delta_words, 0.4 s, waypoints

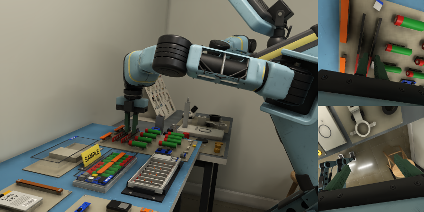R 476 136 1644, 0 100 0, 40 0 92, 110. L -79 302 1092, 2 100 0, 96 -2 -27, 16. Base. Camera 341, 2 18 98, 100 -9 0

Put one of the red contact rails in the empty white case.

R right 0 L down 7 tipleft 1 B500500500
